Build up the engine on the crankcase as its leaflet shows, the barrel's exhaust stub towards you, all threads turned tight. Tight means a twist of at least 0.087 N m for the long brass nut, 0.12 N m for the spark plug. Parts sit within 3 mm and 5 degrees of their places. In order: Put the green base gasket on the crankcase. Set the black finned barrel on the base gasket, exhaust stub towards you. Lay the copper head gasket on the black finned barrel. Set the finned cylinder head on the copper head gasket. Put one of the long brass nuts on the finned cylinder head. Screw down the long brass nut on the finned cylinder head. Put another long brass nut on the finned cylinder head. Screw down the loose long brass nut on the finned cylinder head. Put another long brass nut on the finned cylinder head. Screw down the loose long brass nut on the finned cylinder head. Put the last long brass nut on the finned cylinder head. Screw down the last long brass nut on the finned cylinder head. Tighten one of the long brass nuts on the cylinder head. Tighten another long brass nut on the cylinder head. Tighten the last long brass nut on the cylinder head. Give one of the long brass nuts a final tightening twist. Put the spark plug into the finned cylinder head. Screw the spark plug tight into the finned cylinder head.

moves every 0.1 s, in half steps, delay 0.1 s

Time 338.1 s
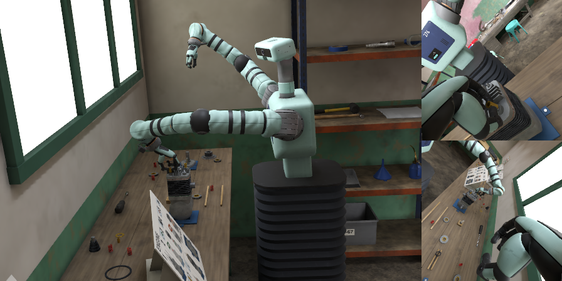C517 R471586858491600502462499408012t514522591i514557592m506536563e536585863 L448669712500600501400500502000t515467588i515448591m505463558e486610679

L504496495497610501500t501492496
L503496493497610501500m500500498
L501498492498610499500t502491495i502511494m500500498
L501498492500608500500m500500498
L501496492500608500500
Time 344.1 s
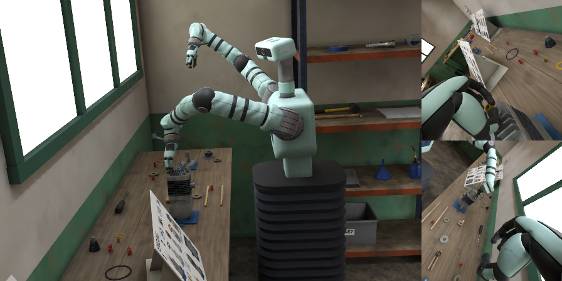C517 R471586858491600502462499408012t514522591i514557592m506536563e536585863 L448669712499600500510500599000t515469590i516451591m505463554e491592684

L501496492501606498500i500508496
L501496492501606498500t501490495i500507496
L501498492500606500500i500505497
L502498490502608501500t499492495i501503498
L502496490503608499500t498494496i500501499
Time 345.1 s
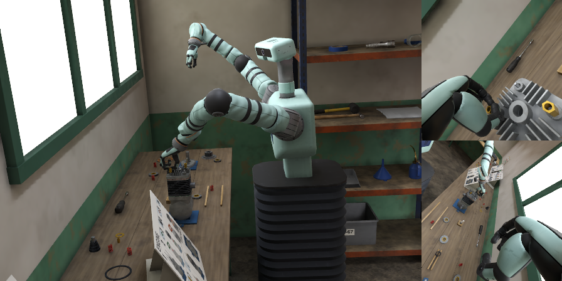C517 R471586858491600502462499408012t514522591i514557592m506536563e536585862 L448668712500600499599500483000t519465589i516453591m505462553e502588650

Lt496502500i500499500m500500503
Lm500500502
L499496487503492499500t496503500i500497500m500500502
L498496488503486499500t496507501i499494501m500499503
L498496490502486501500t496510501i499492500m500501506
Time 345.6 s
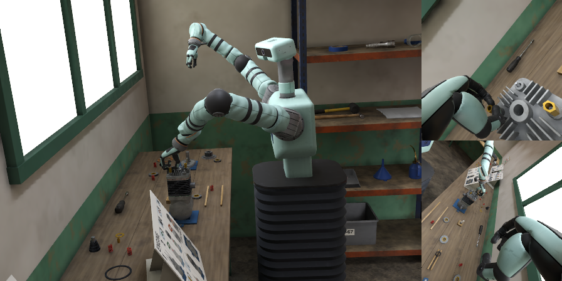C517 R471586858491600502462499408012t514522591i514557592m506536563e536585862 L449668712500600500599500486000t518469591i516451591m505463556e502588650

L499496493500486500500t497508500m500501506
L499496497500486500500t497507500
L502496501500482500500t499502499
L504496500500450500500
L503498497500414500500
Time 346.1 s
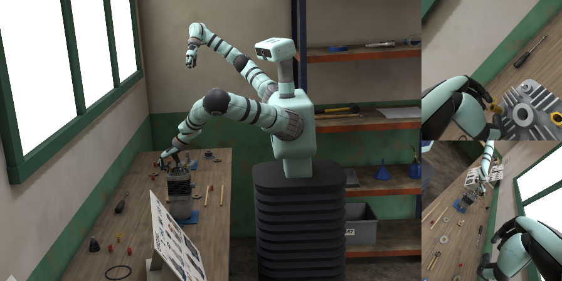C517 R470586858491600503462499408012t514522591i514557592m506536563e536585862 L448668711500600500600500504013t514479591i515444591m505464562e501587652

L503498499500398500500
L502498501500394500500
L503498499499394502500
L504498500497396501500
L504498500498396499500
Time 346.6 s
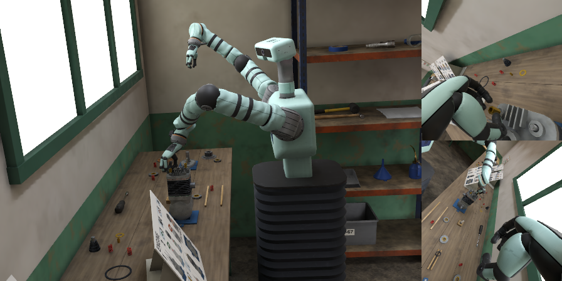C517 R470586858491600502462499408012t514522591i514557592m506536563e536585862 L448668711499600501553500584012t514478590i515444591m505464562e494587672

L503498499500394500500
L503498499500396500500
L503500499500396500500
L503498499500396500500
L503498499500398500500
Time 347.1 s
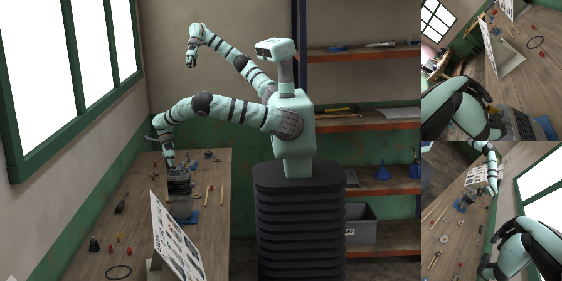C517 R470586858491600503462499408012t514522591i514557592m506536563e536585862 L448668711499600500456500590012t514478590i515444591m505464562e489595687

L503498499500400500500
L501498498500398500500
L502500496500398500500
L503500497502398501500
L502498494502398501500
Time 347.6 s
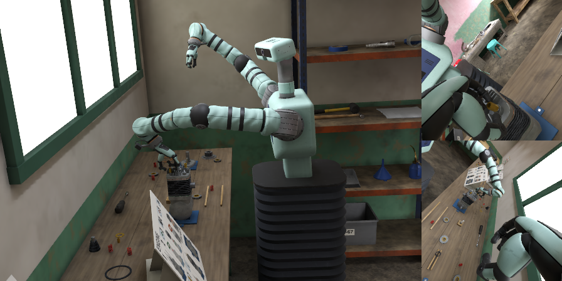C517 R470586858491600502462499408012t514522591i514557592m506536563e536585862 L448668712500600499401500512012t514478590i515444591m505464562e486607686

L501498494502398501500t500498500i500502500
L502498494502398501500t500495500i500504500e515534400
L502496496502398501500
L502496496501396503500t501496500i501504500
L502496496501402503500i500499500
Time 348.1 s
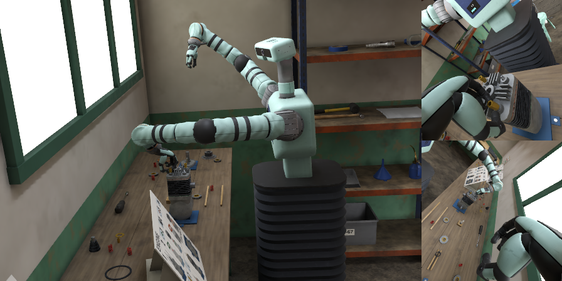C517 R471586858491600502462499408012t514522591i514557592m506536563e536585863 L447668711501600498436499423007t514474590i515446592m505464562e490615661

L502496496504440502500i500499500
L503498499t500499500
Lt500498500
L502500501501508503500t500498500
L503500499501546503500t500497500
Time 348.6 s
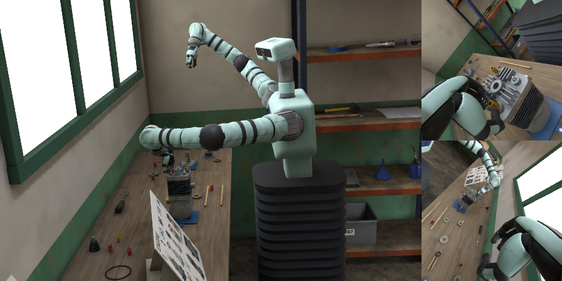C517 R470586858491600503462499408012t514522591i514557592m506536563e536585862 L447669711501600500468500405005t515472590i515445592m505464562e495617648

L504498500500588500500t500500499i500503499
L504496502500606500500t500496497i501507497m500500498
L503496503499610502500t501493496i502511495m500500497
L504496502499610502500t501492496i502511495
L503496497497608501500t501493497i502510495m500500497
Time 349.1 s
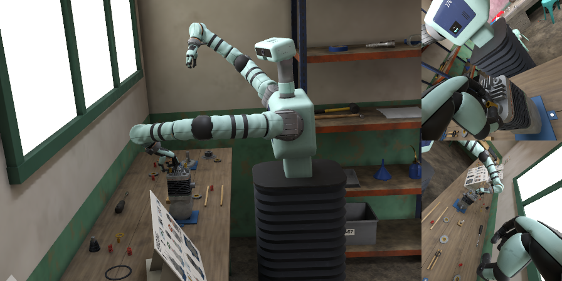C517 R470586858491600503462499408012t514522591i514557592m506536563e536585862 L448669712500600500407500463000t515467588i515448591m505463560e488613668

L503496497497608501500i502510495m500500497
L504496495497608501500
L503496493497610501500t501493496i502511495m500500497
L503496493498610499500t501492496
L503496493500608500500m500500497
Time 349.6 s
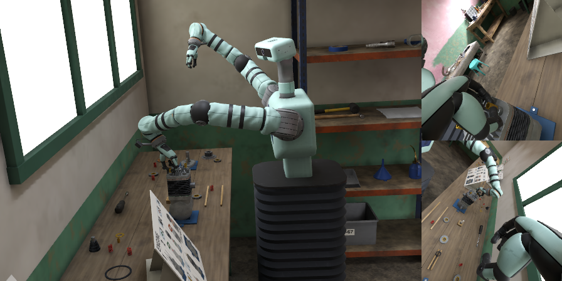C517 R471586858491600502462499408012t514522591i514557592m506536563e536585862 L448669712500600500421500561000t515468589i515449591m505463556e487604687

L503498493500608500500t502490495
L501498492500608500500
L501498492500608500500
L501496492500608500500m500499499
L501496492500606500500
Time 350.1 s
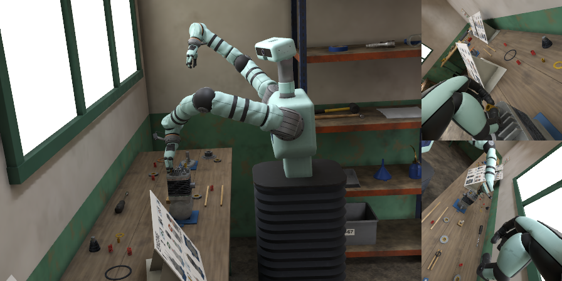C517 R471586858491600502462499408012t514522591i514557592m506536563e536585862 L448669712500600500514500599000t515470590i515451591m505463554e491592683

L499496491500606500500e518480432
L499498493502608501500i501507496
L499498493503608499500
L499498493501606498500t501489493i501506497
L499498493503606499500i501505498
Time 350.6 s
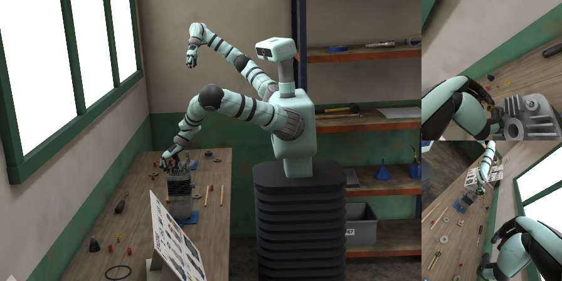C517 R471586858491600502462499408012t514522591i514557592m506536563e536585862 L448669712500600500592500538001t516471591i515452591m505462553e497586664

L499496493502600501500t500489494
L499496493502562501500
hold
Lt499490494
L497496497502500501500i501504498
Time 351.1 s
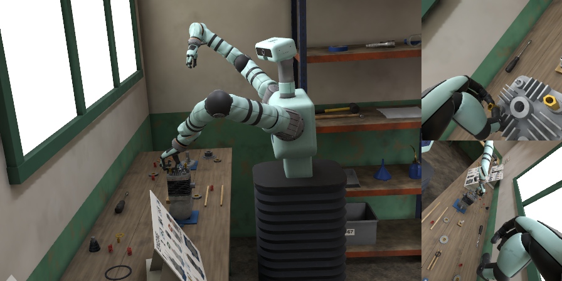C517 R471586858491600502462499408012t514522591i514557592m506536563e536585862 L449669711500600500598500481000t517470590i516452591m505462553e503588649

hold
Lt499493496i500503499
L497496497503494499500t500498499i500501500
L497494497501488498500t500501500i500499500
L497494497500486500500t500501500
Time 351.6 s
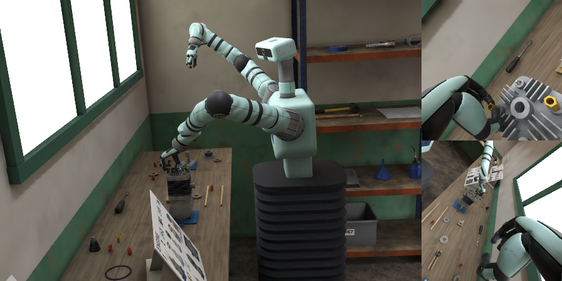C517 R471586858491600502462499408012t514522591i514557592m506536563e536585862 L448668711500600500598500483001t516471591i515452591m505462553e503589649

L499494497502480501500t500502500i500497500
L502496496502446501500t500501499i499497500
L502498496500410500500t500504499i499494500m500500501
L502498501500394500500t499505500i499494500m500501505
L503498503500390500500t498505500m500502506
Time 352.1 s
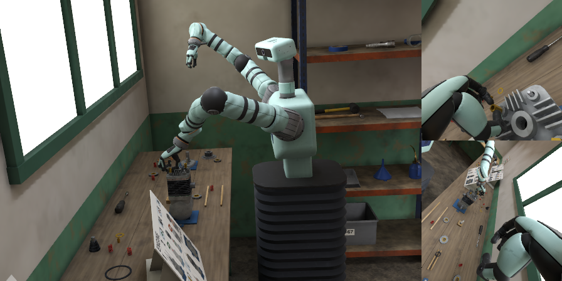C517 R471586858491600503462499408012t514522591i514557592m506536563e536585862 L448668710500600501594500534009t516476591i515447591m505463553e499587657

L502498501498390499500m500501506
L504498500498390499500t499500499m500500505
L505498498499390502500
L505498498499390502500t500498500
L504498500500392500500
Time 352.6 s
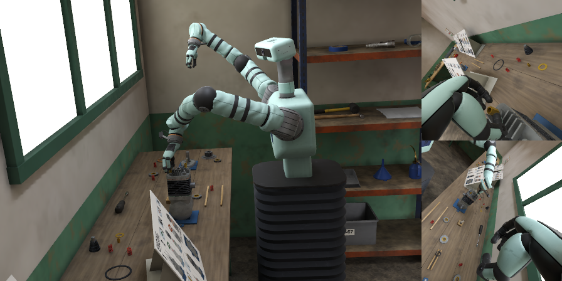C517 R470586858491600503462499408012t514522591i514557592m506536563e536585862 L448668711499600500517500599013t515479590i515443591m505464561e492590678

L502498501500392500500m500500501
L502498501500392500500
L503498499500394500500
L501498498500394500500
L501498498500392500500
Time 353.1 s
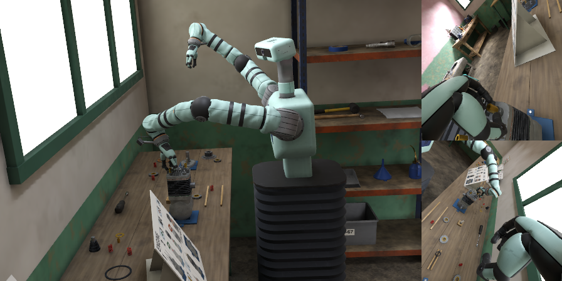C517 R470586858491600502462499408012t514522591i514557592m506536563e536585862 L448668712499600499423500564012t515478591i515443591m505464562e488601688

L502500496500394500500
L502500494502394501500t500498500i500502500
L502498494502394501500t500495500i500505501
L502498494502394501500
L502498494502392501500i500503500
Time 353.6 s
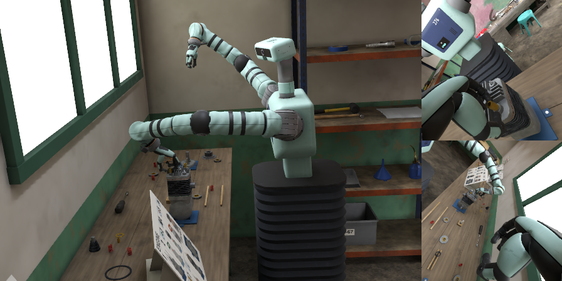C517 R470586858491600502462499408012t514522591i514557592m506536563e536585863 L447669712500600499406500466008t515475591i514445592m505464562e487611676

L502496496502398501500i500499499
L501496498504438502500t500499500
L501498498504480502500t500499500
Lt500498500
L502500501501508503500t500497500
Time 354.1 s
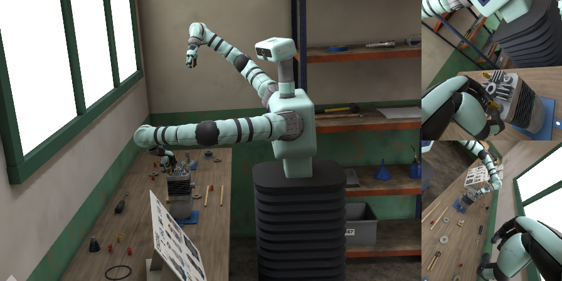C517 R471586857491600503462499408012t514522591i514557592m506536563e536585863 L447669711501600500442500419005t515472591i514445592m505464562e491615656

L504500500499548502500t500500499i500502499
L504498500500590500500t500497497i501506498m500500498
L504496502500606500500t500499500i501505500m500499500
L504496502499608502500t500499499i500503499
L504496500499610502500t501496498i501506497m500500498
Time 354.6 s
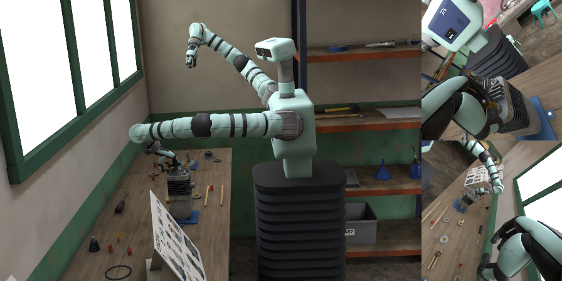C517 R470586858491600503462499408012t514522591i514557592m506536563e536585862 L448669712500600500404500472002t515469589i515447592m505463562e487612672

L503496497497610501500t501492495i502509494
L504496495497610501500i502509495
L505496493498610499500t501493497i502510495m500500497
L503496493498610499500i501510496
L503496493500608500500m500500497
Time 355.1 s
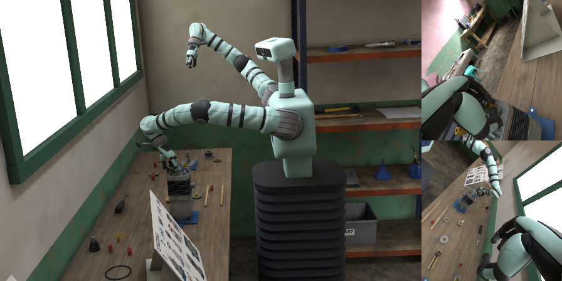C517 R471586858491600502462499408012t514522591i514557592m506536563e536585862 L448669712500600500428500570000t514468589i515449590m506463559e487603688

L503498493500608500500t502491496m500500497
L503498493500608500500t502490495
L501498492500608500500e513468455
L501498492500606500500t501489494m500500498
L501498492502606501500
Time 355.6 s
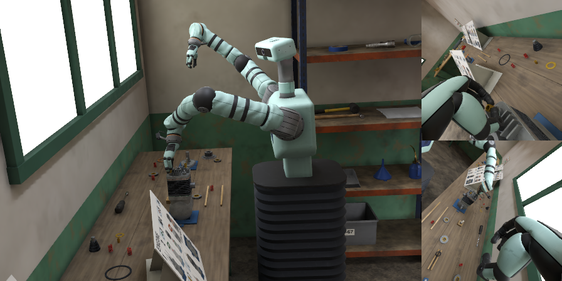C517 R471586858491600502462499408012t514522591i514557592m506536563e536585862 L448669712500600499525501597000t516469590i515451591m506463555e491591681

L501498492503608499500t500488493i501506497
L503496493501608498500t498492495i501504498m500499499
L506494492502606501500t498495498i501503499m500499499
L506496492502606501500t495506503i499497503m500500506
L504496491503600499500t494507503
